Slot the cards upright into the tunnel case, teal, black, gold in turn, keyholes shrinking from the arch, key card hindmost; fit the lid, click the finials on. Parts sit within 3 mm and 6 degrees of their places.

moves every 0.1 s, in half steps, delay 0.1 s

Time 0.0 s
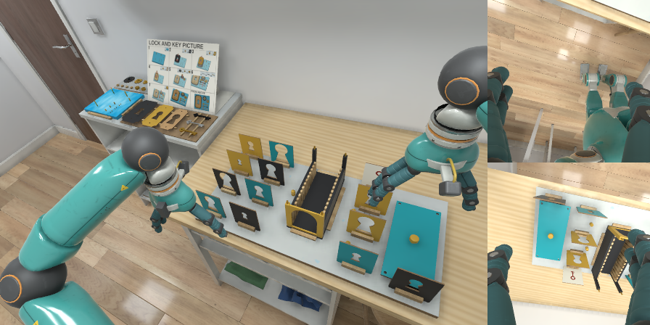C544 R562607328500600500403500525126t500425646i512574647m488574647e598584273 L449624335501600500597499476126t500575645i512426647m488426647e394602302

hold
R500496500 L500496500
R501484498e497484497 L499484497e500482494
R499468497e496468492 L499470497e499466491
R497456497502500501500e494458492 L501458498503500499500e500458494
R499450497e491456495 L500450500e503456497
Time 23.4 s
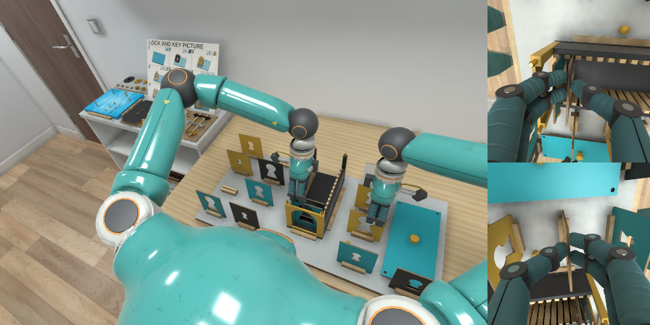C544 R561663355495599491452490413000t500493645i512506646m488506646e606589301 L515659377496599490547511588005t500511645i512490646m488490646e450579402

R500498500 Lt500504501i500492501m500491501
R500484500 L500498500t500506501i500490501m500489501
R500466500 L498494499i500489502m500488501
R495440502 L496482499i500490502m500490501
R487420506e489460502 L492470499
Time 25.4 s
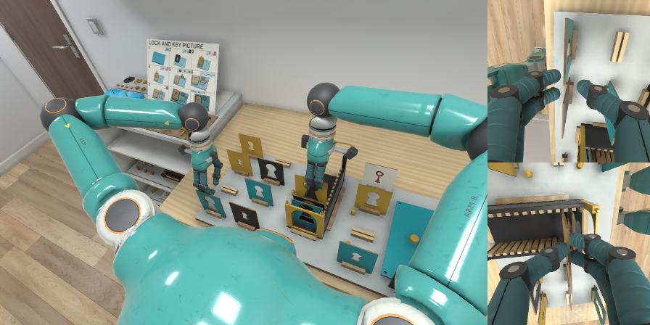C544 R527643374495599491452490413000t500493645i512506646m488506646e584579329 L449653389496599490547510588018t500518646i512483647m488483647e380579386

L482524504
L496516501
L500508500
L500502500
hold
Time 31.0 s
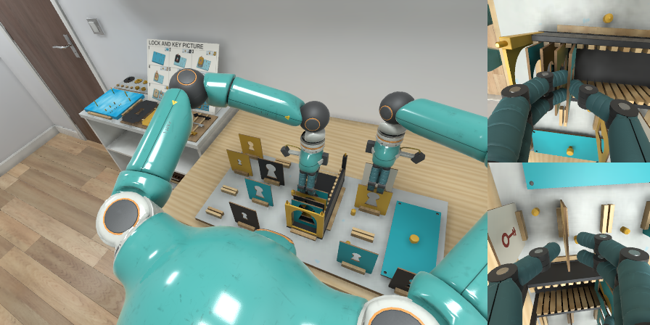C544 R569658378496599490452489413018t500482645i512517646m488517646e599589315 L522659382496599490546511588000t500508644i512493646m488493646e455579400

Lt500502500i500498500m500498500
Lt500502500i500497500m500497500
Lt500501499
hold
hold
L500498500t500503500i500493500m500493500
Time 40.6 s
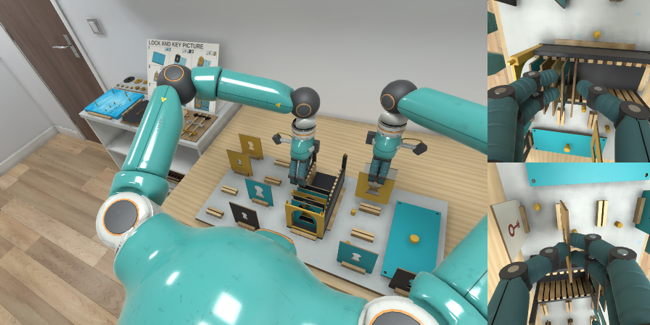C544 R567648379495600492452490413000t500493644i512507646m488507646e598586315 L515651388496599490547511588019t500518645i512481646m488482647e449576401

R418454518 L394508531
R406472520 L398504532e398494500
R402484521e448484552 L405508528500500500500e407496493
R402490521e444486550 L417512524
R412500520e449494544 L448520516
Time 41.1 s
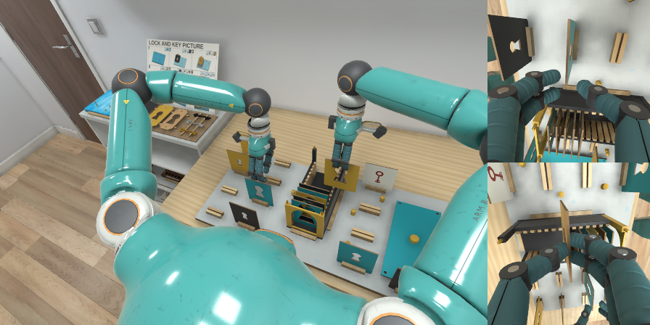C544 R542638384495599491452490413000t500493644i512507646m488507646e587579326 L488653396496599490546510588018t500518645i512483646m488483647e421575403

R431512516 L478526507
R461520510 L495518502
R484528503 L497510501
R496520499 L500504500
R498508499
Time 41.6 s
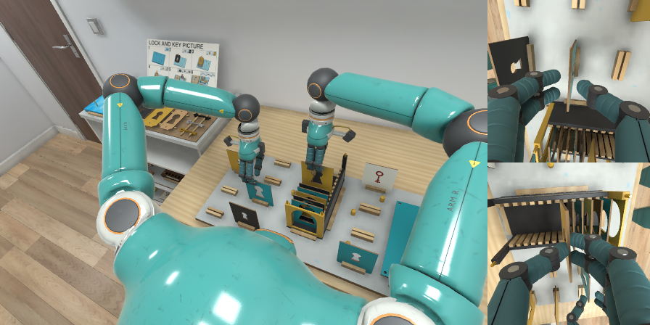C544 R530642387495599491452490413000t500493644i512507646m488507646e578581334 L483658398496599490546511588018t500518645i512483646m488483647e415577403

R500502500
hold
hold
hold
R500504500
R498508499
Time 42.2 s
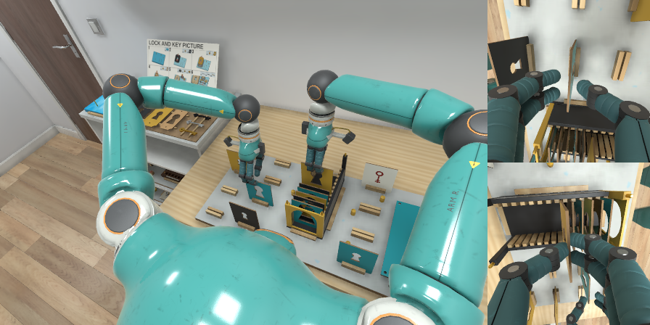C544 R529643387495599491452490413000t500493644i512507646m488507646e579581334 L483658398496599490546511588018t500518645i512483646m488483647e415577403

R499514497
R498516499 Lt500497500i500503500m500503499
R500520500 L500508500t500496499i500503499m500505498
R500526500 L500518500t500498500i500503500m500503499
R502544501e501516504 L501524498t500496499i500504499m500504499
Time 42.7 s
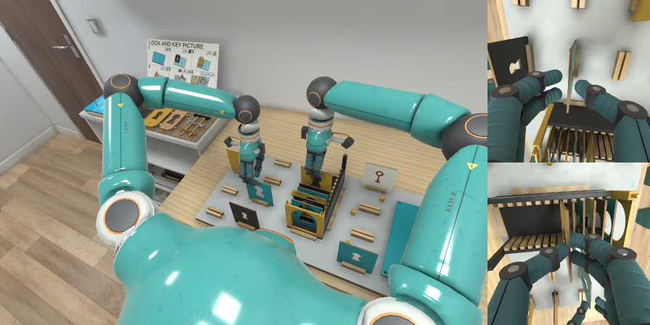C544 R529648387495599491452490413000t500493644i512507646m488507646e579583334 L483659398496599490546511588013t500515645i512485646m488486646e415577403

R501556503 L500522500t500490496i500508497m500508497
R501550503 L500512500t500497501i500504501m500503501
R500534500t500519489i500484492m500483492 Lt500499502
R502516501t500507497i500494498m500494498 Lt500506503i500501502m500495502
Rt500499500i500501500m500501500 Li500504500
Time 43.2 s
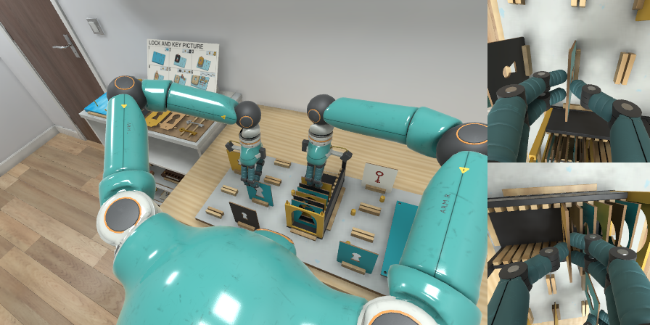C544 R529659387495599491452490413000t500493644i512507646m488507646e579589336 L483663398496599490546511588004t500511645i512490647m488490646e416579403

Rt500498500i500502500m500502500 Li500505500
Rt500498500i500503500m500503500 L500502500t500491497i500505498m500506498
Lt500480491i500512494m500515494
Rt500500499 L500500500t500497500i500500501m500504500
Li500501500m500496502
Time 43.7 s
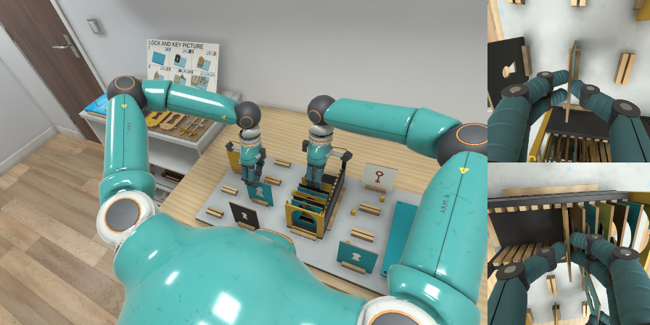C544 R530659387495599491452490413003t500489645i512509646m488509646e579589336 L483663398496599490546511588000t500509644i512494646m488493644e416579404

Lt500491496i500509496m500504499
Lt500479488i500518490m500514493
Rt500496501i500506500m500506500 L500498500t500474483i500523487m500519490
R500498500t500494501i500509500m500510500 L500486500t500475484
R500494500t500494501i500511500m500511500 L500468500
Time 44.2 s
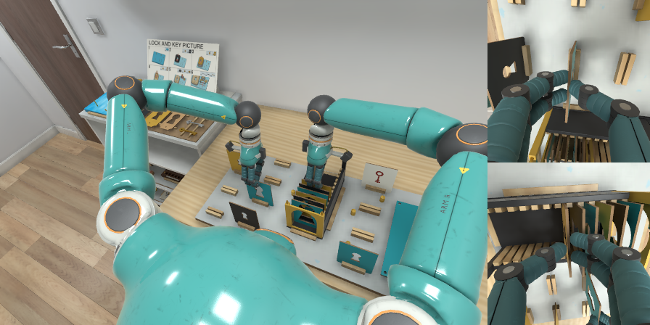C544 R530659387495600491452490413005t500488644i512510645m488511646e579589336 L483662398496599490546511588000t500507644i512494646m488493645e416579403

R499482497t500496501i500510501m500510501 L502440501t500476485i500523487
R502470494m500507501 L504418499
R515466476t500498500i500500501m500501501 L515410499
R529470453i500497501m500497501e536474464 L529410497
R545484433t500499500m500496500e553476445 L549418494
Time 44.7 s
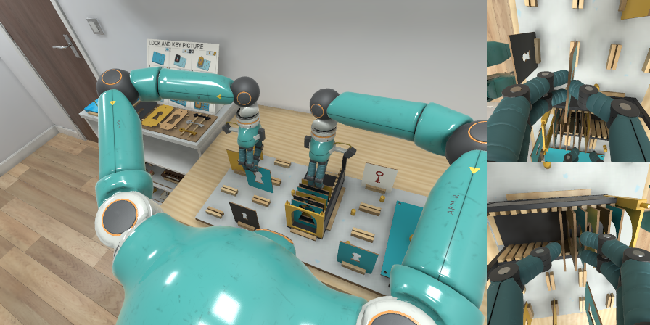C544 R532653383495600491452490413021t500482645i512520647m488521647e581586334 L485643398496599490546510588000t500507644i512494646m488493645e414573401

R552496419e562486433 L567430492
R554502413e562492426 L580448490
R554504413e559496421 L589466489
R556504414e555496415 L595478489
R556502414e546492412 L596486487
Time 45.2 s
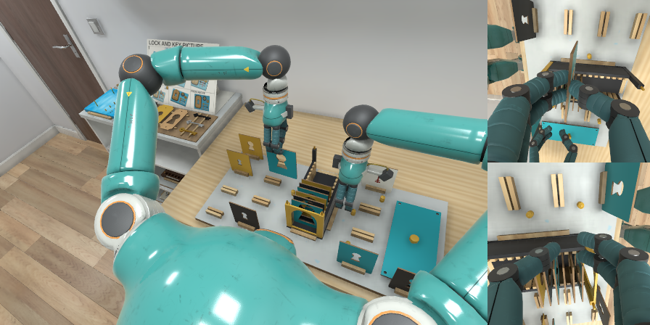C544 R545652361495600492452490413019t500482645i512518647m488518646e597582315 L505628395496599490547511588000t500507644i512494646m488493645e431566399

R554502411 L591506487
R554502413 L584528489
R553502415 L562556492
R553502415 L537570496e538528501
R554502413 L515558499
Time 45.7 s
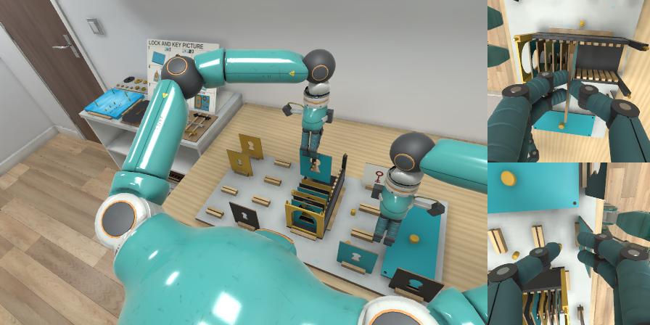C544 R559652339495600492452490413019t500482645i512517647m488518646e608581287 L526633392495599490547511588000t500507644i512494646m488493645e455570397

R553502415 L504536499
R545506427498500499500 L501518498
R535514442 L500510500
R522522467 L499504502
R509524486
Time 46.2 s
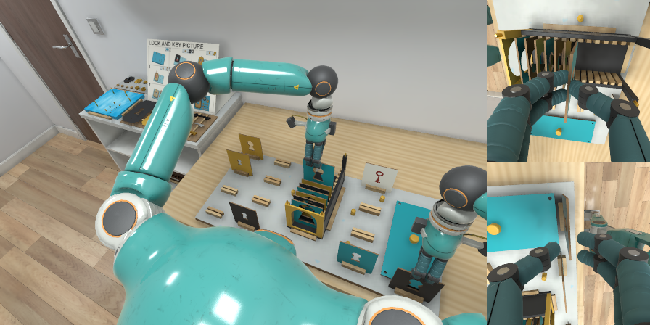C544 R572655317495599491452490413019t500482645i512517647m488518646e609582259 L528642392496599490547511588000t500507644i512494646m488493645e457573397

R501518496
R500508500
hold
R500502500
hold
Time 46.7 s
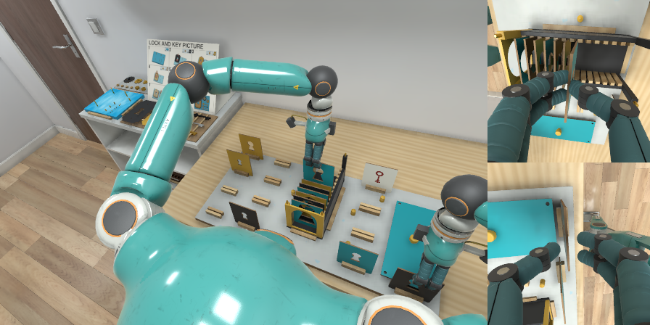C544 R573658316495599491452490413019t500482645i512517647m488518646e609583257 L528643392496599490547511588000t500507644i512494646m488493645e457574398

hold
Lm500516492
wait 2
L500500500500498500500
L501502498500496500500
L499502497500496500500
L499502497500496500500
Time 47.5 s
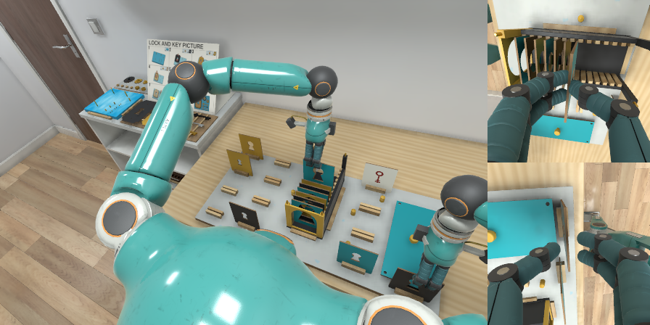C544 R573658316495599491452490413019t500482645i512517647m488518646e609584257 L528643392496599490545511589000t500507644i512494646m488493645e457574398

hold
Li500524486
hold
hold
R500508500t500502499i500498499 L500502500
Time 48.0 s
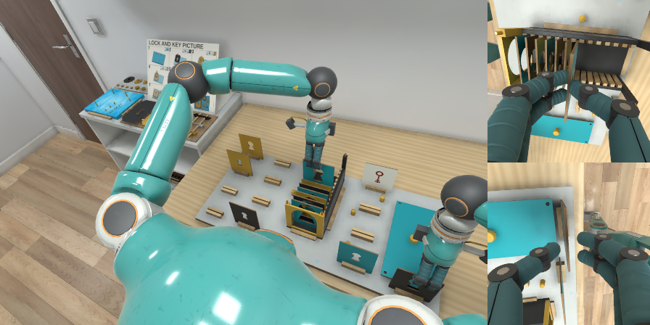C544 R573658316495599491452490413019t500482645i512517647m488518646e609584257 L528643392496599490544511589000t500507644i512494646m488493645e457573398

R500518500t500508497i500493497m500494498 L499506502
R501524498t500502499i500498499m500499499 L499512502
R501522498t500507498i500494498m500494498 L500516500
R500512500t500499502i500500501m500499501 L501522498
R500504500t500501502i500498502m500498502 L500528500
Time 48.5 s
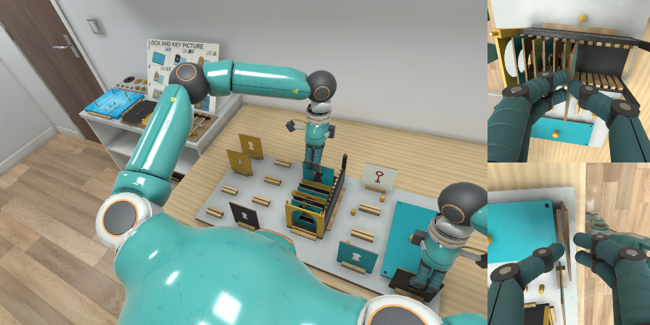C544 R573663316495599491452489413008t500488643i512512645m488513645e610585258 L528646392496599490544511589000t500507644i512494646m488493645e457575398

Rt500501502i500499502m500498502 L501542503
Rt500504501i500496501m500496501 L502554501
Rt500505500i500494500m500494500 L502548501
R500496500t500505500i500494500m500494500 L500534500t500481490i500518491m500512495
R500482500i500496499m500496499 L500518500t500493497i500507497m500504498
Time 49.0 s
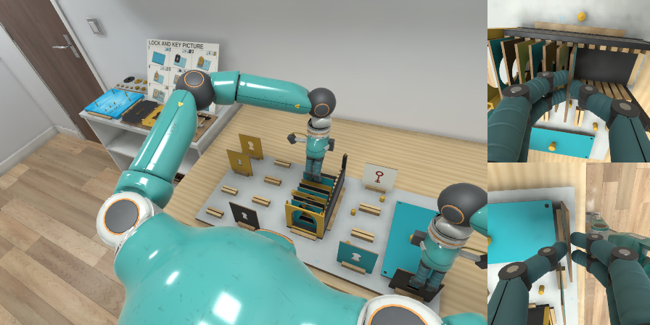C544 R573663316495599491452489413001t500491646i512509647m488509647e610585258 L528658392496599490543511589000t500507644i512494646m488493645e459580399

R499464502t500512494i500491495m500491495 Lt500501500i500499500m500499500
R498436506t500522487i500483491m500483491 Lt500502500i500498500m500498500
R493412513t500528481i500479488m500479488e492472499 L500500500t500499500i500500499m500501500
R486406529t500526483 L500496500t500500499i500499500m500499500
R475414548t500526483i500478488m500478488 L500492500t500505499i500492500m500494500
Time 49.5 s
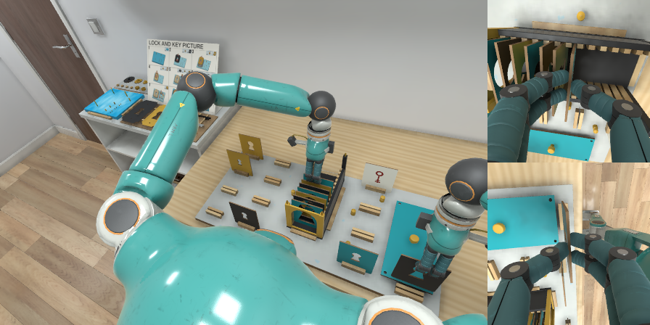C544 R572647318495600491452490413000t500493645i512507646m488507646e609581257 L528659392496599490543511589001t500510645i512492646m488491645e459581400

R465434568 L499480502t500508500i500489500m500491500
R458452583 L495466509t500508501m500493501
R454466590e487478610 L477466528t500504501i500496500
R451476593e479480609 L458474549i500499501m500499501
R450480595e471484608 L442486569500502500500t500500501
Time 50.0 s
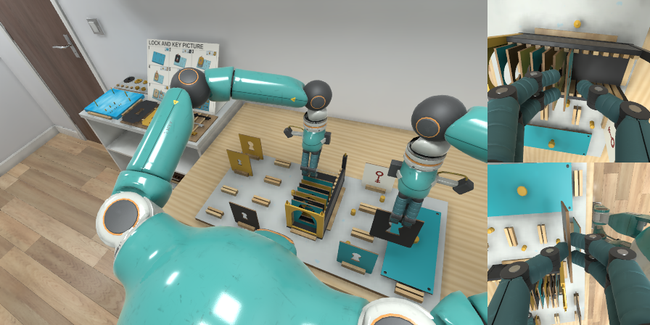C544 R562632339495599491452489413000t500493645i512507646m488507646e607575280 L525652396496599490544511589018t500518645i512482646m488483646e456579400

R450482595e464488602 L431498582
R451480593e456486595 L430502586i500501500
R451482593 L429504583
R452480594 L429502583500502500500
R452482594 L430502586
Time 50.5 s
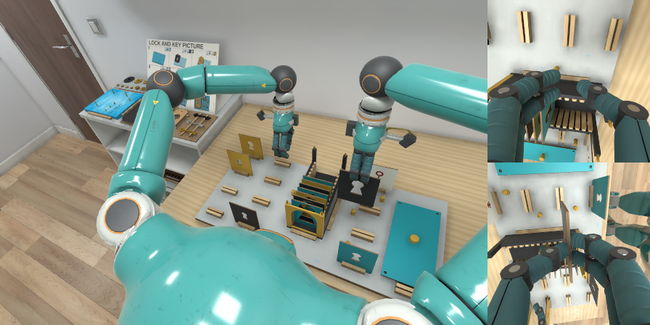C544 R548627365495599490452489413000t500493645i512507646m488507646e597571308 L506652418496599490545511589018t500518646i512483647m488483646e440580404

R452484594 L430502586e463506504
R453492592 L430502586502502501500
R457512580 L430502584
R464538566 L431506582
R478566545e470530536 L438506574
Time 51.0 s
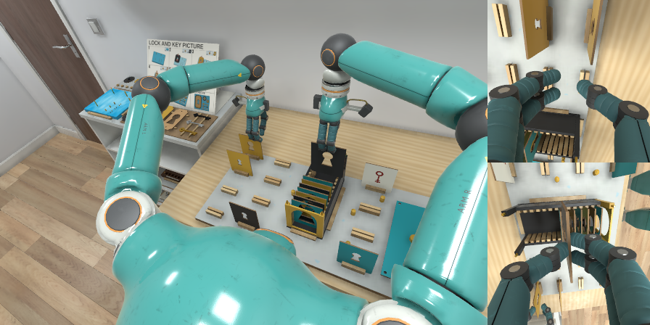C544 R536626389495599490452489413000t500493645i512507646m488507646e579573330 L486652441496599490546511588018t500518646i512483647m488483646e429583406

R489582526e488532523 L448510562
R496568511 L468520537501502503500
R499544502 L488524517
R501522498 L498518506
R501512498 L499510502
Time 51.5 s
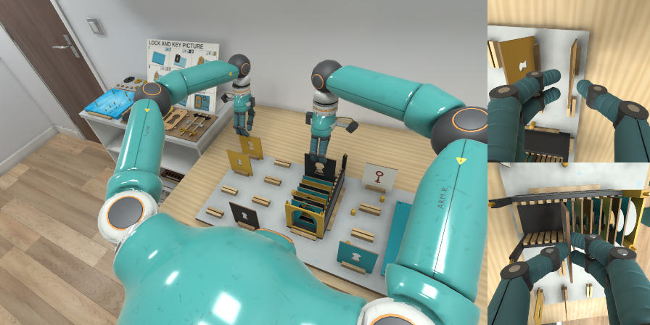C544 R533642394495599491452489413000t500493645i512507646m488507646e575581336 L477657453495599490547511588018t500518646i512483647m488483646e428588407

hold
hold
hold
R500504500
R500508500 L500500500t500497500i500503500m500503500
R501512498 L498510499t500495498i500504498m500503499
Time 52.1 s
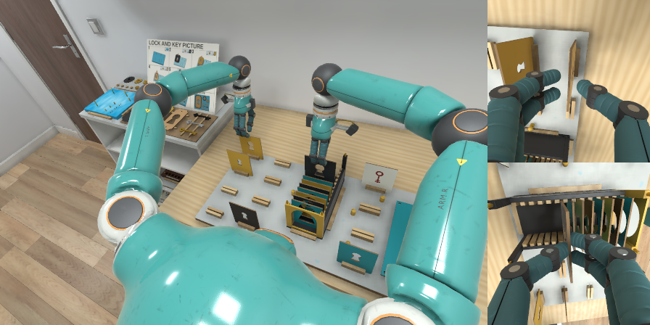C544 R533644394495599491452490413000t500493645i512507646m488507646e576582336 L477658453495599490547511588018t500518646i512483647m488483646e428588407

R501516498 L498520499499500497500t500498500i500502500m500502500
R500522500 L498524499t500496498i500503499m500503499
R499528502 L500520500t500498501i500502501m500502501
R499542502 L502512501t500497501i500504501m500504501
R500554500e502524505 Lt500497501i500504501
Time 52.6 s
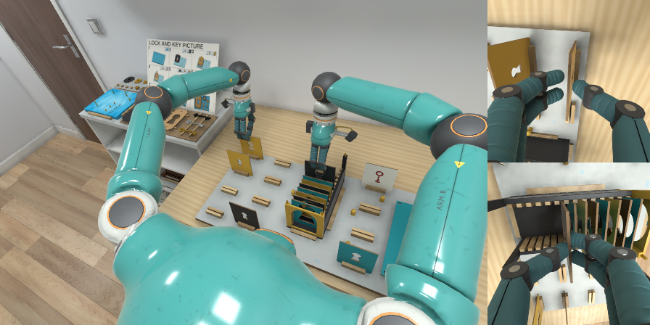C544 R533650394495599491452490413000t500493645i512507646m488507646e576585337 L476662453496599490547511588009t500513645i512487646m488487646e427591408

R502550501e501520504 Lt500495500i500505500m500505500
R502534501t500520488i500483491m500484492 Lt500495500i500506500m500506500
R500516500t500507497i500494498m500494498 L498500499t500495500i500506500m500506500
R500506500t500499500i500501500m500501500 Lt500493497i500506497m500505497
Rt500498500i500502500m500502500 Lt500483490i500514492m500513493
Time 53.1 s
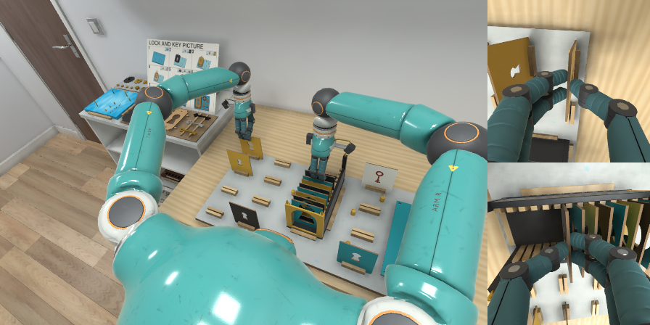C544 R534659394495599491452490413000t500492645i512507647m488507646e576590338 L477662453496599490547511588000t500509646i512492648m488492648e427591408

Rt500498500i500503500m500503500 Lt500474482i500521487m500520488
Rt500498499i500503500m500503500 Lt500474482i500522487m500521488
Ri500503500 Lt500474483i500522488m500521488
Ri500503500m500503500 Lt500474484m500521489
L500496500
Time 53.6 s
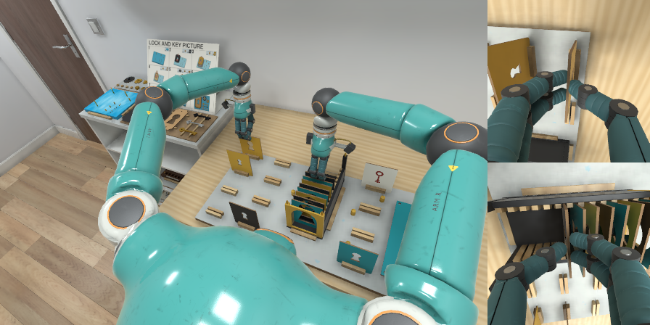C544 R534659394495599491452490413003t500489645i512509646m488509646e576590338 L476663453496599490547511588000t500507644i512493646m488493646e427591408

Ri500503501m500503501 L500484500
Rt500495500i500508501m500508501 L503468499
R500498500t500494501i500510501m500510501 L510448491
R499492497i500511501m500511501 L522434478
R499482497t500497501i500510502m500510502 L543448456
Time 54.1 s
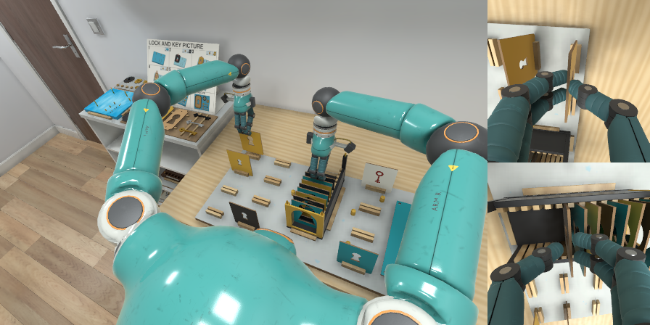C544 R534659395495599491452490413013t500484645i512514645m488514645e576589338 L478654452496599490547511588000t500507644i512493646m488493646e427588407

R500472494i500508501m500508501 L562468437
R507466475i500501500m500501500 L571480430e528472493
R512470449i500496500m500496500 L573480430
R516484423i500495500m500495500e551474452 L571480430
R520494407m500496500e557476441 L574480428
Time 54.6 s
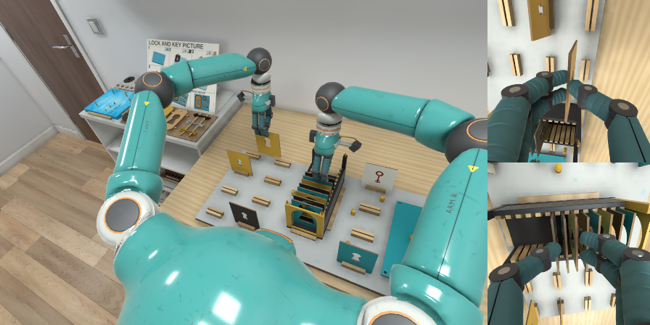C544 R535652388495599491452490413021t500482646i512521647m488521647e581585334 L493647437496599490547511588000t500507644i512493646m488493646e433580405

R522502402e555484439 L572482428
R522504402e552486436 L572480428
R522504400 L571482430
R520502399 L573480430
R520504401 L571482430
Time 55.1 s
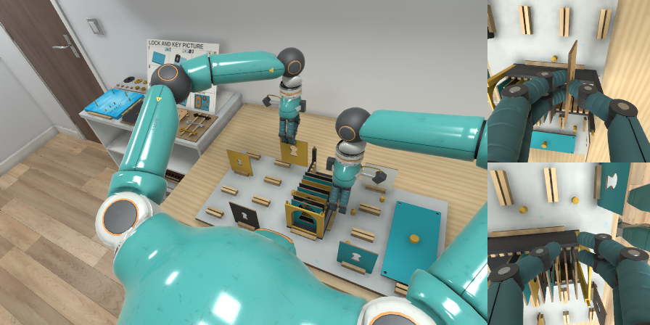C544 R540652362495600492452491413018t500482646i512517647m488517647e596580316 L513641417496599490547511588000t500507644i512493646m488493646e445575402

R521506404 L569482431
R519510416e529494434 L558494442
R514514431 L544506458
R508520458 L525518477
R503524484 L510524491
